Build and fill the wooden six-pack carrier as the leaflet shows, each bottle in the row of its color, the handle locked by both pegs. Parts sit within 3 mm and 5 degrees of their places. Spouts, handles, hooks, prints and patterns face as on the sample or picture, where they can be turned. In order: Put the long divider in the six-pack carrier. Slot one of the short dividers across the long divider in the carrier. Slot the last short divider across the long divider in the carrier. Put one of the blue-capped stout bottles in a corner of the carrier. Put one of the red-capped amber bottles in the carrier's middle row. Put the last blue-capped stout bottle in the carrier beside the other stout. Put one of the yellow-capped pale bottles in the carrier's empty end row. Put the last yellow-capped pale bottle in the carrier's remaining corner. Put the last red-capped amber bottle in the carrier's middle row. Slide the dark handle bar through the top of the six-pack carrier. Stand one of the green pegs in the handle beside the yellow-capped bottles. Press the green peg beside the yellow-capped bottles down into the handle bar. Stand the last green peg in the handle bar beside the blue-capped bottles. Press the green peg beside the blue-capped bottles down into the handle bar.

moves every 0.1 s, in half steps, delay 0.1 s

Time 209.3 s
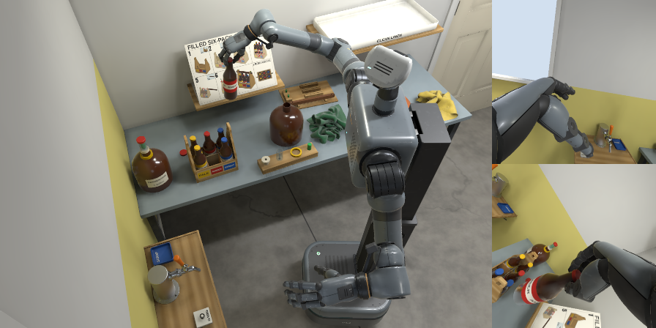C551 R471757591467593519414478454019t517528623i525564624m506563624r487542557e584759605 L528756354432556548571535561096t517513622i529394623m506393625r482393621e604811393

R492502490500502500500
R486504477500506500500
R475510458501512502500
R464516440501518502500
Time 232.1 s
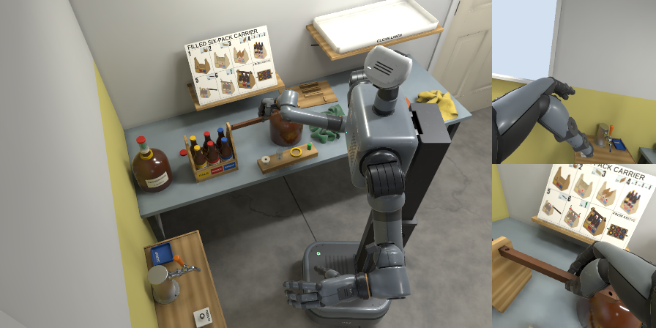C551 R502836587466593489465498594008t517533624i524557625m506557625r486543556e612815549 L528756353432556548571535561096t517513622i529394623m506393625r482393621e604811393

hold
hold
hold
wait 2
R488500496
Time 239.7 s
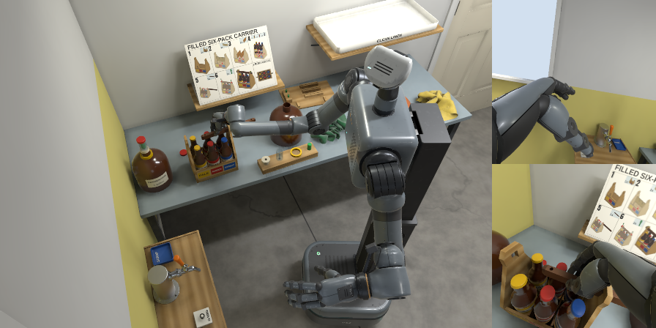C551 R447836566467594489466499594008t517534623i525559624m506559625r487541560e559807549 L528756354432556548571535561096t517513622i529394623m506393625r482393621e604811393

R463498485502500506500
R461498484504500505500
R461498484r500501499
R468496486501500504500
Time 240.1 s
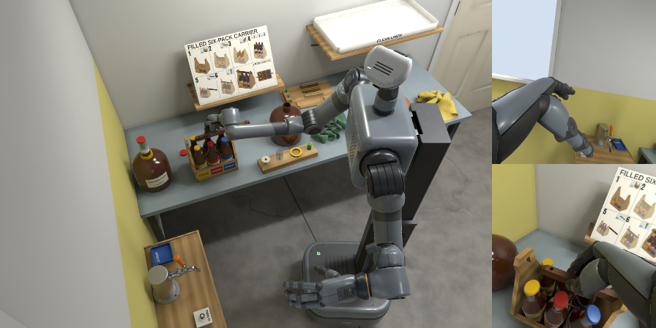C551 R440836563465593490466497594008t517534623i525559624m506559625r487542557e555805547 L528756353432556548571534561096t517513622i529394623m506393625r482393621e604811393

R475496490501500504500
R488498496
hold
R500500500
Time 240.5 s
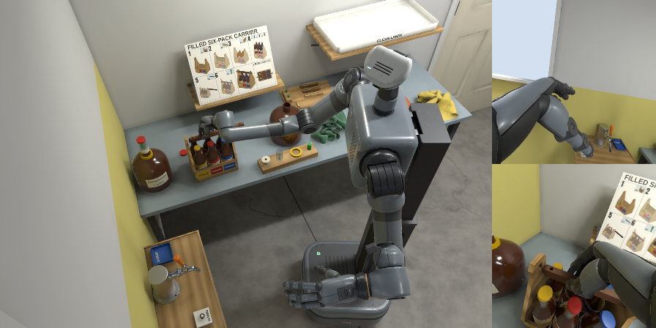C551 R434835561463593491466495594008t517534623i525559624m506559625r486542557e550802546 L528756353432556548571534561096t517513622i529394623m506393625r482393621e604811393

hold
hold
R496498499501500502500
R490498497
R488498496
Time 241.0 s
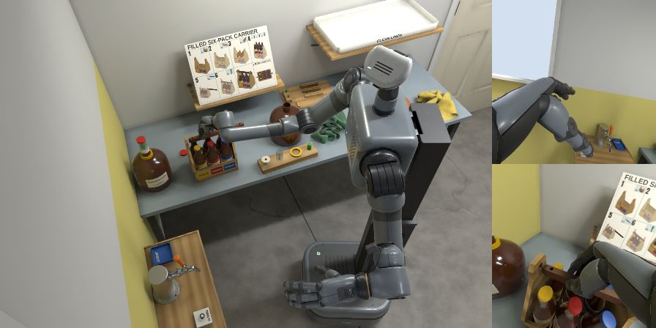C551 R434835561462592492466495594008t517534623i525559624m506559625r486542557e550802546 L528756353432556548571534561096t517513622i529394623m506393625r482393621e604811393

R485500494
R485500494
R485500494e486488507
R485498493e485486512
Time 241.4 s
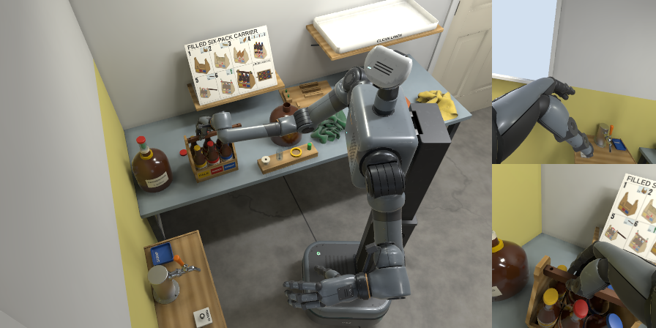C551 R430835560462592492466495594008t517534623i525559624m506559625r486542557e547799545 L528756353432556548571534561096t517513622i529394623m506393625r482393621e604811393

R483498495e484484508
R480498492
R480500492
R482500491
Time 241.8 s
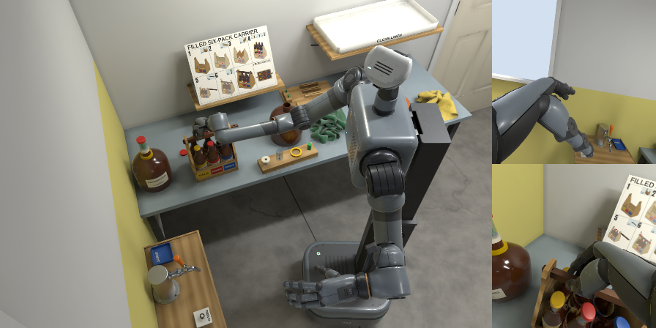C551 R427835559462592492466494594008t516534623i525559624m506559625r486542557e544797546 L528756354432556548571535561096t517513622i529394623m506393625r482393621e604811393

R487500494
hold
hold
hold
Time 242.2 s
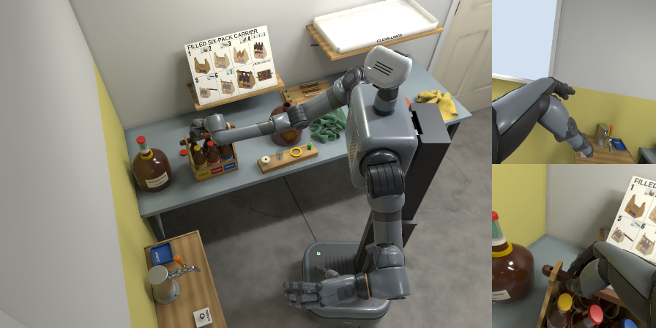C551 R424835557462592492466494594008t517534623i525559624m506559625r486542557e541794544 L528756353432556548571534561096t517513622i529394623m506393625r482393621e604811393

R500500500
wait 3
Rt502513496i499493498m500493497
Rt501500500i500499500m500499500
Rt500499500i500501500m500501500
Rt500499500i500502500m500501500
Rt500499500i500502500m500502500
Rt500498500i500503500m500503500
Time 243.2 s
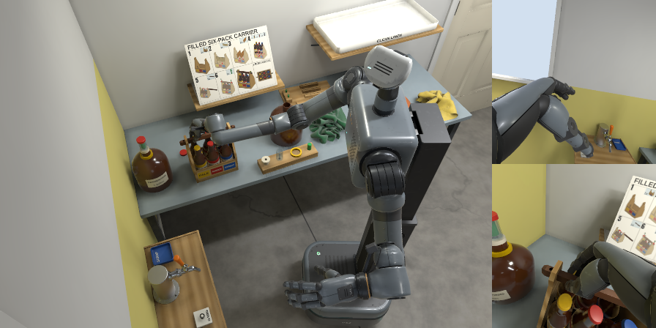C551 R424835557462592492466494594013t517532624i525562625m506561625r486542557e541794544 L528756353432556548571534561096t517513622i529394623m506393625r482393621e604811393

Rt500492499i501507499m500508499r500499504
Rt500493500i501506500r500498506
Rm500504500r500498507
Rt500499500m500501500r500499505
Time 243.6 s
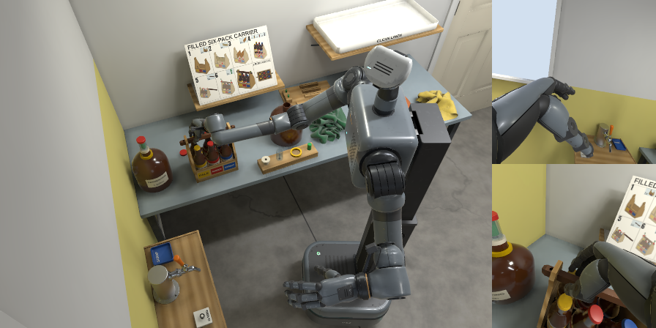C551 R424835557462592492466494594027t517525624i525568625m506569624r487540562e541794544 L528756353432556548571534561096t517513622i529394623m506393625r482393621e604811393

Rr500500504
hold
hold
R500488500
R500472500
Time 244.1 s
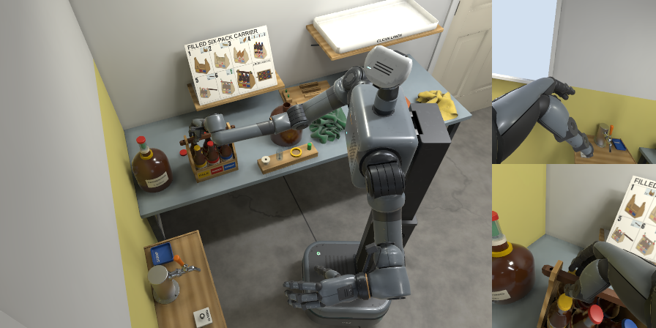C551 R424835557462592492466494594027t517525623i525568625m506569624r487540566e541794544 L528756353432556548571534561096t517513622i529394623m506393625r482393621e604811393

R501448502
R501428502
R500410500
R500402500
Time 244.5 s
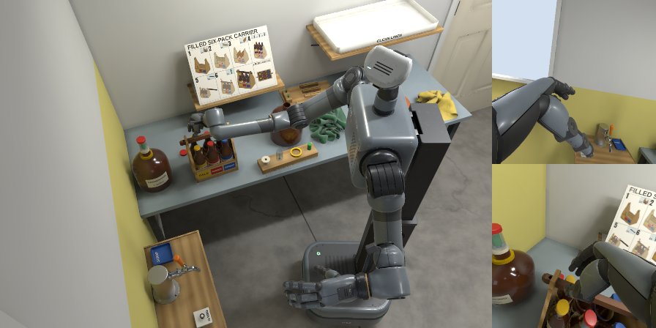C551 R424823557462592492466494594027t517525623i525568625m506569624r487540566e540793545 L528756353432556548571534561096t517513622i529394623m506393625r482393621e604811393

R500406500
R500418500
R500442500
R500462500
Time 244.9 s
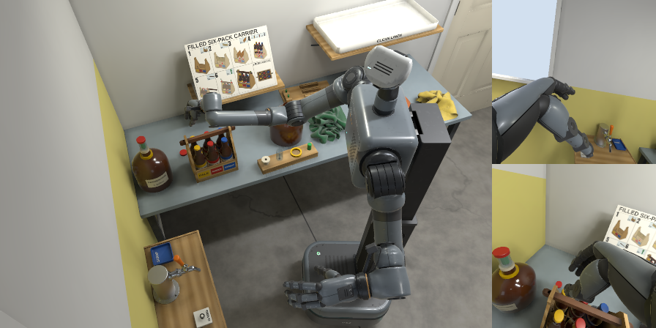C551 R424805557462592492466494594027t517525623i525568625m506569624r487540566e537790545 L528756353432556548571534561096t517513622i529394623m506393625r482393621e604811393

R501484502
hold
R500500500
hold
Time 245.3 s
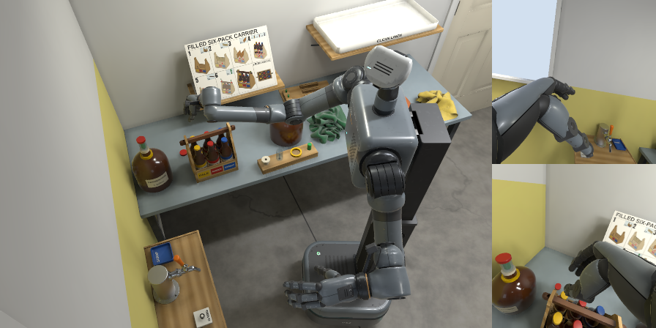C551 R424800557462592492466494594027t517525623i525568625m506569624r487540566e536788545 L528756353432556548571534561096t517513622i529394623m506393625r482393621e604811393

B501500499
B509500489
B524499472
R495506504 L491502503 B537498455
R484514510 B541498449
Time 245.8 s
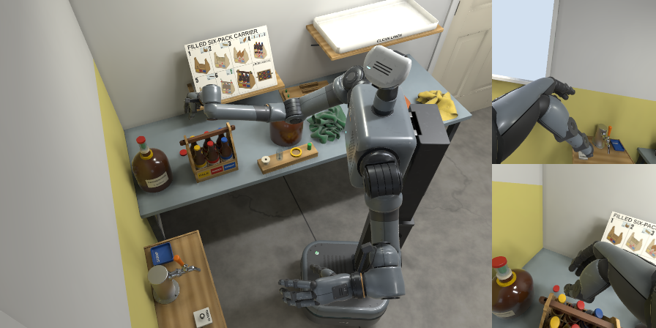C551 R424799563461592494469494595027t517525623i525568625m506569624r487540566e534788548 L522755356433555550573535559096t517513622i529394623m506393625r482393621e596811394

B535499458
R499502504 B521499476
R517486494
R528478484 L537494485
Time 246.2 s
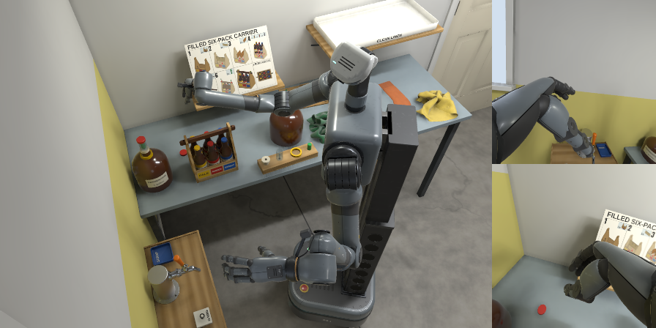C551 R417803590463593498482495598027t517525623i525568625m506569624r487540566e529788559 L486756372441557558581534549096t517513622i529394623m506393625r482393621e571811398

hold
L522498490
R495502504
hold
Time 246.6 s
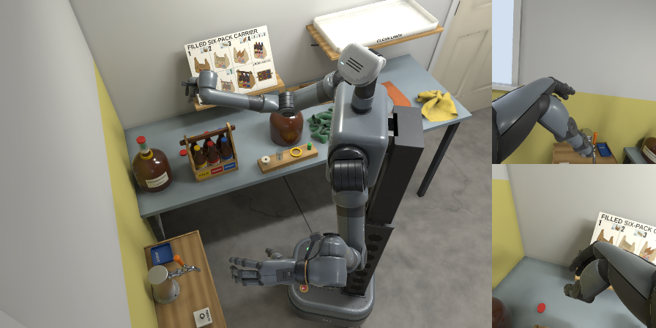C551 R423798586460592498481494598027t517525623i525568625m506569624r487540566e529789558 L495755368440555558579535550096t517513622i529394623m506393625r482393621e573810397

hold
hold
hold
hold
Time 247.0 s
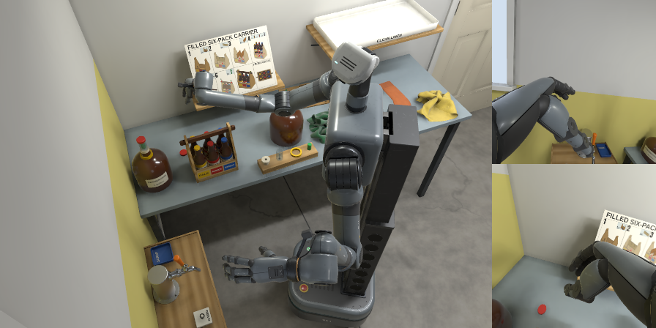C551 R419802588462592498481495598027t517525623i525568625m506569624r487540566e528788558 L490756370441556558580534549096t517513622i529394623m506393625r482393621e572811397

R506500498 L506502498
R494522502e500516500 L493516505e500516500
R491540503e500532500 L489532506e499532498
R497548503e500542500 L494546502e501544502
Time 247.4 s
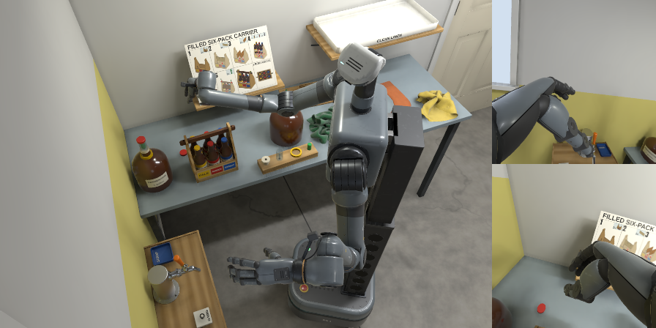C551 R421801587461592498481494598027t517525623i525568625m506569624r487540566e529789558 L492757370440556558580535549096t517513622i529394623m506393625r482393621e572812398

R502548499e502544499 L501552497e503546508
R506544498e502544499 L508548497e502544506
R504540499e500542500 L504542499e501542502
R498542501e500540500 L498540501e500540500
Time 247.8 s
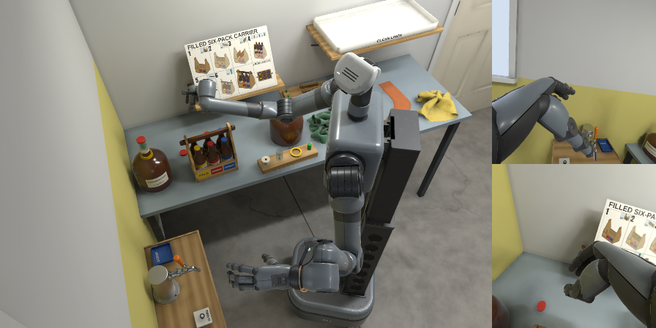C551 R420812587461592498481494598027t517525623i525568625m506569624r487540566e529799558 L491768370440556558580534549096t517513622i529394623m506393625r482393621e572821399

R496542501e500540500 L496540501e499540498
R498540501e500540500 L498540501e499542498
R502536499e498540501 L502536499e499540496
R502526499e496536501 L504526499e496536489
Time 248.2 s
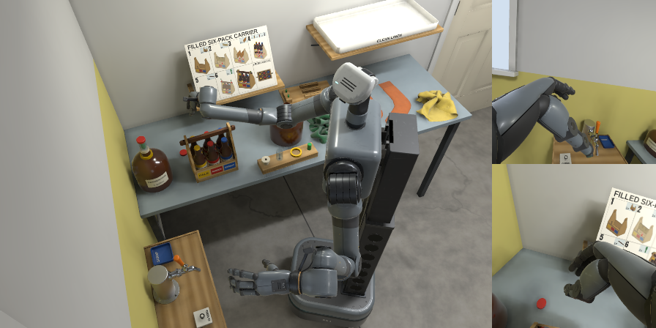C551 R420821587461592498481494598027t517525623i525568625m506569624r487540566e529808558 L491777370440556558580534549096t517513622i529394623m506393625r482393621e572830399

hold
hold
hold
L501502502
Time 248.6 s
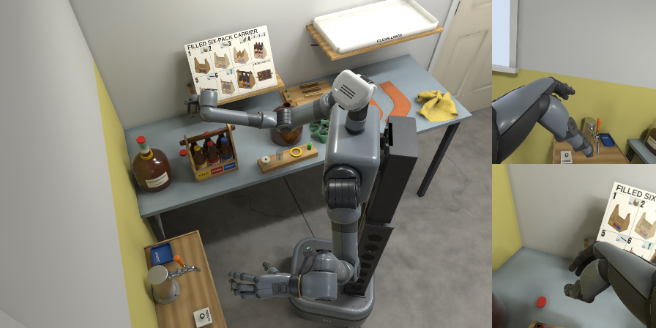C551 R420824587461592498481494598027t517525623i525568625m506569624r487540566e528812558 L491780370440556558580535549096t517513622i529394623m506393625r482393621e572835397

hold
R503500501
R511498509499498498500
R524496519501496497500
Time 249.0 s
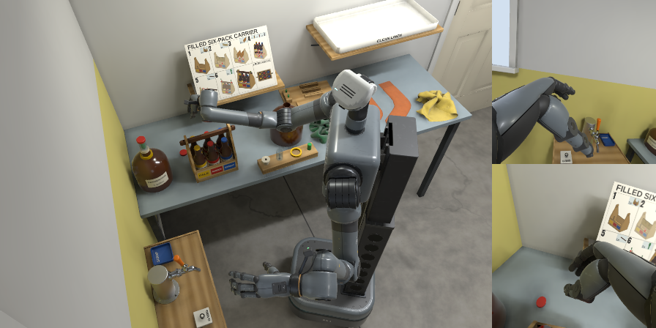C551 R420825587461592498481494598027t517525623i525568625m506569624r487540566e529812559 L491780370440556558580535549096t517513622i529394623m506393625r482393621e572835397

R546492535501494496500
R566488549500490494500
R580484561500488494500
R588482565501486491500
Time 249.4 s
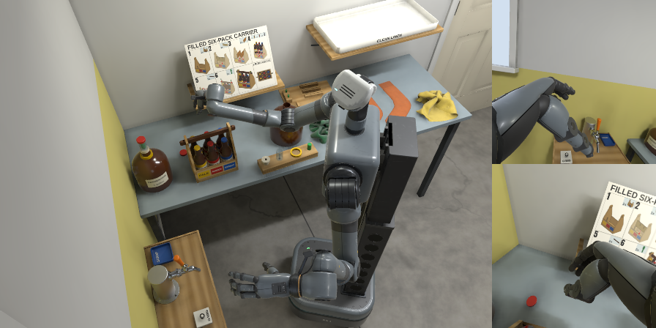C551 R429823594464593496476495597027t517525623i525568625m506569624r487540566e534817563 L491780370440556558580534549096t517513622i529394623m506393625r482393621e572835397

R588482565501486491500
R588482565501486491500
R588482565503486490500
R586482565503486490500e555508542
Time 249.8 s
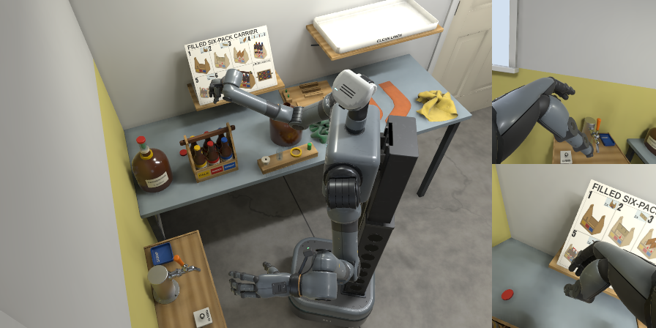C551 R451819610471596493465496593027t517525623i525568625m506569624r487540566e549823573 L491780370440556558580534549096t517513622i529394623m506393625r482393621e572835397

R587482567501486491500
R589482567501486491500
R588482565504486492500
R588482565504486492500
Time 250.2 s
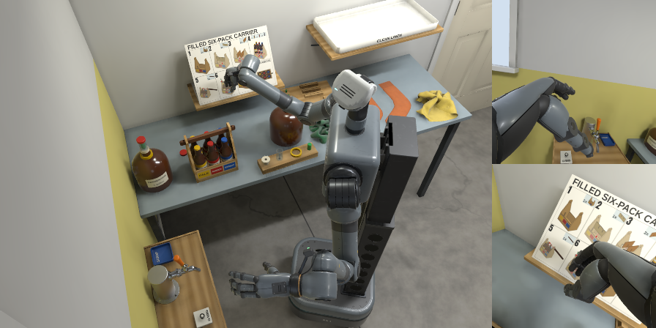C551 R470815624478597492455497589027t517525623i525568625m506569624r487540566e560823581 L491780370440556558580534549096t517513622i529394623m506393625r482393621e572835397

R588482565504486492500
R588482565503486490500
R588482565503488490500
R588482565504488492500
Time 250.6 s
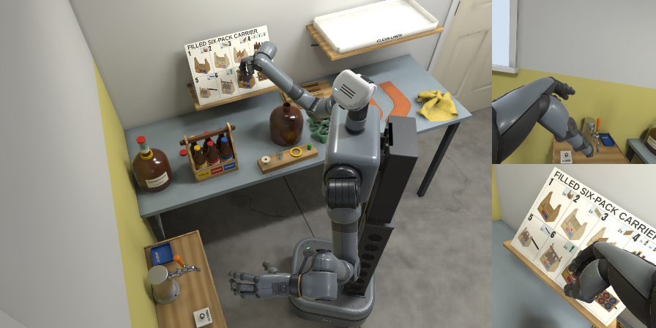C551 R486812637483598493446497584027t517525623i525568625m506569624r487540566e568822586 L491780370440556558580534549096t517513622i529394623m506393625r482393621e572835397

R587484563504486492500
R588482565504486492500
R588482565504486492500
R588482565506486492500
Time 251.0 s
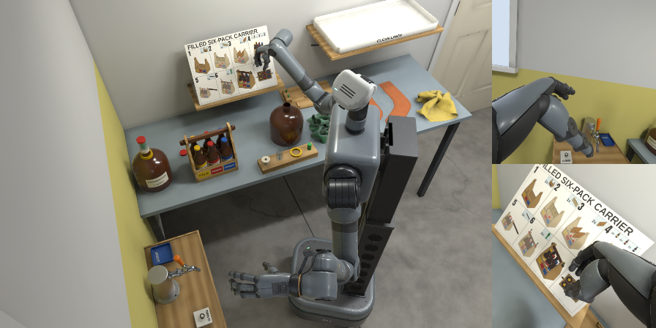C551 R506808651490599494438498578027t517525623i525568625m506569624r487540566e577819591 L491780370440556558580534549096t517513622i529394623m506393625r482393621e572835397

R587484563506486492500
R587486563506488494500
R588492565504488494500
R586506563504486492500
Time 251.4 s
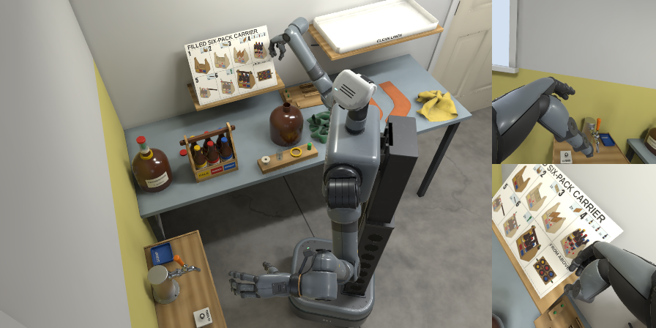C551 R525804665495600497430499571027t517525623i525568625m506569624r487540566e585814596 L491780370440556558580534549096t517513622i529394623m506393625r482393621e572835397

R575534557506488494500
R560564545505492496500
R536590525503496497500
R512606511
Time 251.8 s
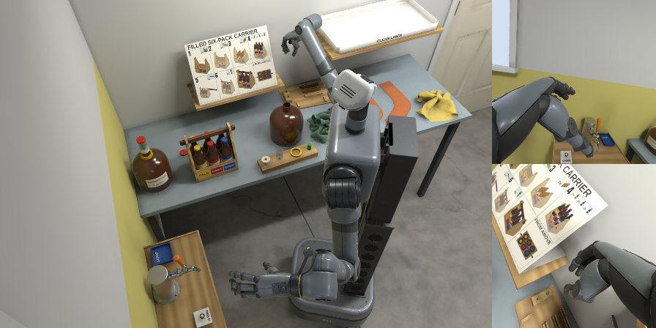C551 R541811677499600499424500565027t517525623i525568625m506569624r487540566e592813597 L491780370440556558580535549096t517513622i529394623m506393625r482393621e572835397

R501612502
R497612499
R499612498
R500612500
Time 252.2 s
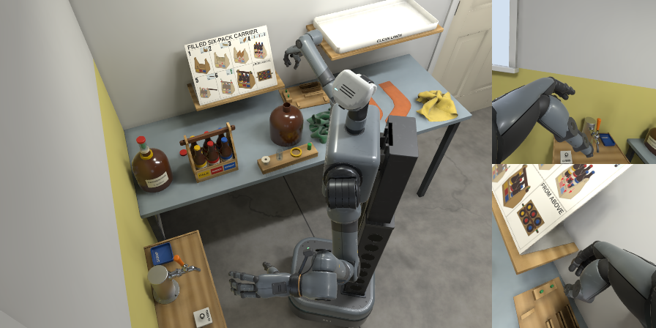C551 R543838678500600500423500564027t517525623i525568625m506569624r487540566e595823588 L491780370440556558580534549096t517513622i529394623m506393625r482393621e572835397

R501612502
R500612500
R500602500
R500590500
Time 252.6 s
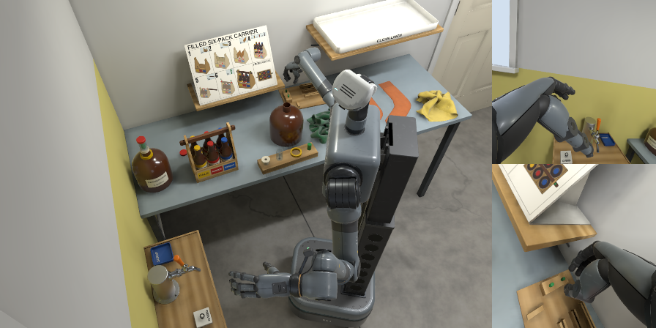C551 R543862678500600500423500564027t517525623i525568625m506569624r487540566e594827583 L491780370440556558580535549096t517513622i529394623m506393625r482393621e572835397

R500566500
R498540501
R498518501
R499506498
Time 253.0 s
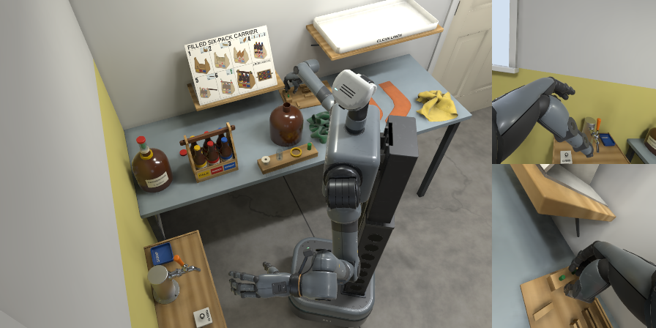C551 R543875679500600500423500564027t517525623i525568625m506569624r487540566e593828582 L491780370440556558580535549096t517513622i529394623m506393625r482393621e572835397

hold
hold
hold
R491502499
R484506497
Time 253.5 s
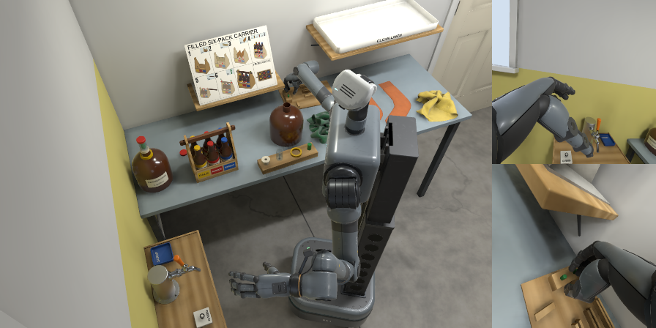C551 R543875678500600500423500564027t517525623i525568625m506569624r487540566e593828582 L491780370440556558580534549096t517513622i529394623m506393625r482393621e572835397

R484520497
R489532498
R494532500
R498524501
